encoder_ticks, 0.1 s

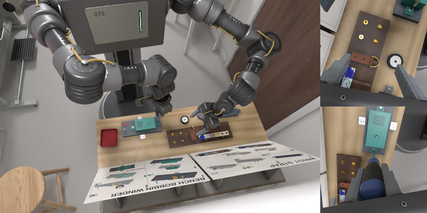R joints 101 -16 -106 95 -70 9 93, 392 99 176, 0 0 -100, -95 -31 0, 29. L joints 63 54 -75 107 -68 -1 -131, 462 265 95, 1 -42 -91, -100 -2 0, 82. Torso joints 771. Base. Camera 753 -26 1002, -41 15 -90, 24 97 5
3197,1861,839,3128,1255,2148,3110,29,2767,2665,1192,3269,1274,2041,556,82,771,0,0,2048

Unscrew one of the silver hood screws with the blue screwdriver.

3187,1864,849,3127,1240,2140,3438,1,2765,2664,1192,3267,1275,2040,555,82,772,0,0,2048
